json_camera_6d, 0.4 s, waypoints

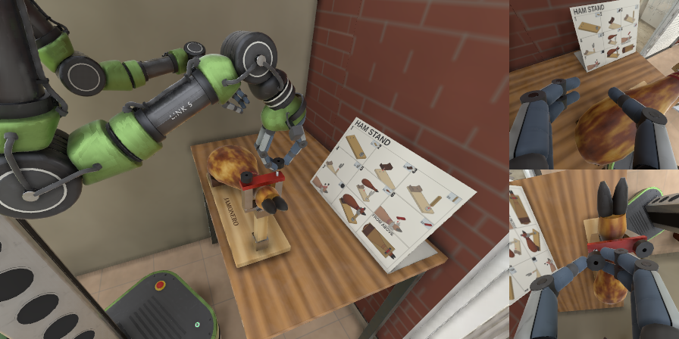R 56 -20 547, 0 78 63, -96 18 -23, 17, tips 0 -17 144, 12 17 146, -12 17 146. L -45 -215 823, 80 57 19, -24 59 -77, 41, tips 0 30 145, 12 -28 147, -12 -29 146. Base. Camera 646, 0 -79 -61
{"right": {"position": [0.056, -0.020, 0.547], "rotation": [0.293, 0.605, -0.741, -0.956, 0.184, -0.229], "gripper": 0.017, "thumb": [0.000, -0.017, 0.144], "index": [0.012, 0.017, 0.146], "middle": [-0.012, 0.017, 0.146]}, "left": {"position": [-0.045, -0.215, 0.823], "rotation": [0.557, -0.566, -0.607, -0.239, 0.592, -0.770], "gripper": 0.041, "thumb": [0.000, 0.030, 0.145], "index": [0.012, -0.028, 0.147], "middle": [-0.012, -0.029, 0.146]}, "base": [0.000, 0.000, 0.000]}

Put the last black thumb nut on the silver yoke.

{"right": {"position": [0.055, -0.016, 0.549], "rotation": [0.298, 0.604, -0.739, -0.954, 0.186, -0.233], "gripper": 0.001, "thumb": [0.000, -0.005, 0.140], "index": [0.012, 0.007, 0.142], "middle": [-0.012, 0.006, 0.142]}, "left": {"position": [-0.044, -0.215, 0.823], "rotation": [0.558, -0.565, -0.608, -0.239, 0.592, -0.770], "gripper": 0.041, "thumb": [0.000, 0.030, 0.145], "index": [0.012, -0.030, 0.147], "middle": [-0.012, -0.029, 0.146]}, "base": [0.000, 0.000, 0.000]}
